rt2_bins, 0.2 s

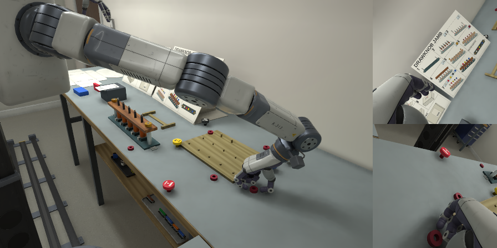R 397 -581 -3, 0 0 -100, -46 89 0, 19, tips 16 23 106, 17 71 108, 7 43 75, -10 40 66, -21 39 60. L 511 377 432, 0 0 -100, -77 64 0, 96, tips 15 12 123, 21 -106 124, 4 -106 125, -13 -107 122, -28 -104 102. Base. Camera -201 -862 509, 67 61 -42, 68 -74 -1

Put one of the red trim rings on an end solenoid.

0 128 128 128 128 128 128 204 128 128 128 128 128 128 128 128 128 128 128 128 128 128 128 128 128 128 128 128 128 0 128 128 128 128 128 128 128 128 128 128 128 128 128 128 128 128 128 128
